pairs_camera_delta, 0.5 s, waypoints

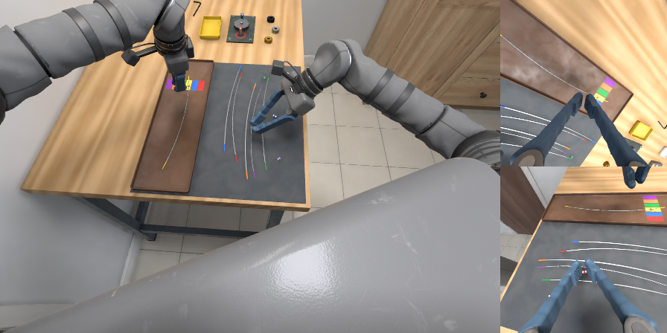R 20 -111 682, -68 47 57, -22 -87 45, 7. L -197 -229 693, -16 25 95, -35 -92 18, 5. Camera 605, 0 -47 -89

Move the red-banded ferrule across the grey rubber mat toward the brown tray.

R: position x=-24 y=+65 z=-34 rotation rx=+0.2 ry=-0.1 rz=+0.6 grip=-2 | L: position x=+4 y=+32 z=-35 rotation rx=-0.5 ry=+9.6 rz=+42.4 grip=+2
